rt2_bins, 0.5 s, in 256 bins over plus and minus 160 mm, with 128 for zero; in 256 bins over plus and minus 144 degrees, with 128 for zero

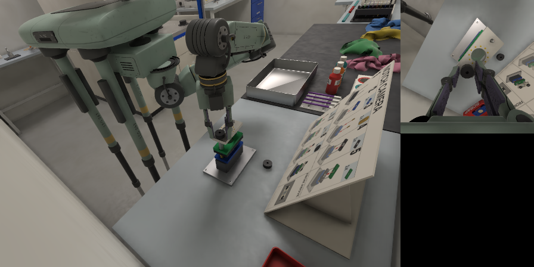R 510 -152 169, 0 0 -100, 87 50 0, 33. Base. Camera 722 -529 532, -46 62 -64, 86 48 -16

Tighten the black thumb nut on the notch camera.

0 128 128 128 128 128 184 184 128 128 128
